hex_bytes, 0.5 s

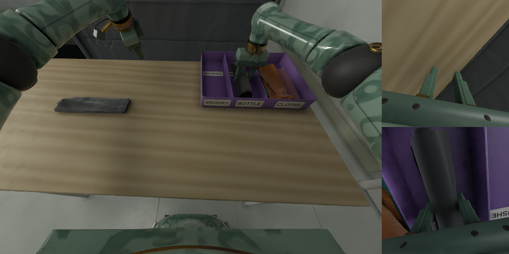R 230 370 493, -2 100 -1, -100 -2 4, 44. L -211 284 549, 2 93 37, -37 -34 86, 30. Base. Head 0 57. Camera 401, 0 84 54, 100 0 0

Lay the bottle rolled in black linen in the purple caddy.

7F880E83F800800800A81800800800800800800B9A800800800800800
